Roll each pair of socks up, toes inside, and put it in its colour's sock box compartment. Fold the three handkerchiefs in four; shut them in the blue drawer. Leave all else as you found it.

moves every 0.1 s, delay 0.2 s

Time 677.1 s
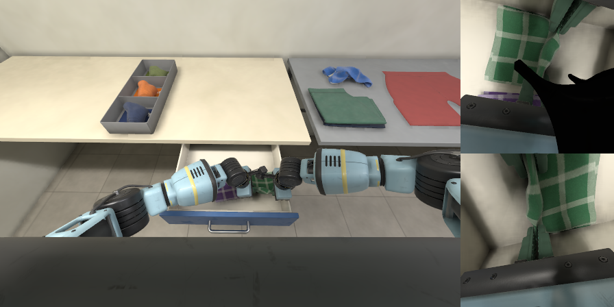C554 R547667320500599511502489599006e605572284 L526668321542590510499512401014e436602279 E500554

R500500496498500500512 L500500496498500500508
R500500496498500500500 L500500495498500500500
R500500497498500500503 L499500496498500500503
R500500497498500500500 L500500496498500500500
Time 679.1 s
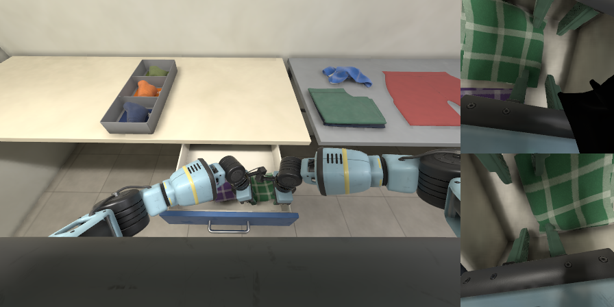C554 R546664312500600500501500600029e607570283 L525665309542590488499487401029e435602279 E500554

R499488500 L496489500502500501500e491496505
R499488501e503491502 L496489500503500501500e491495505
R499488501499500501500 L496489501503500500500
R499487501 L496488502503500500500
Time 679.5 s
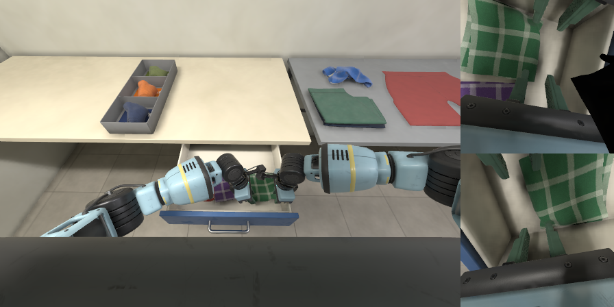C554 R546658312500600500501500600029e608567284 L523660309541590490499489401029e431600281 E500554

R499488501 L496489502503500501500
R499488502 L496489503503500501500
R498489502500500501500 L496490502502501500500
R499490502 L497492502502501500500
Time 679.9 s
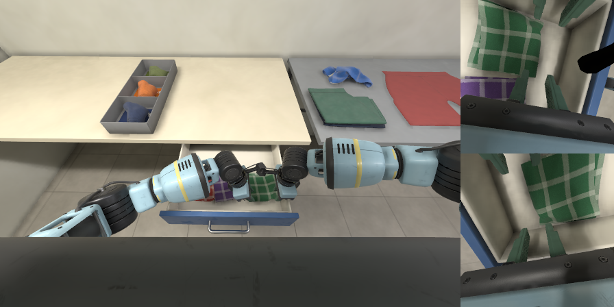C554 R545654312499600499501501600029e609565284 L521656310541591494499493400029e428599281 E500554

R499493502 L498494502
L499497501
hold
R500500500
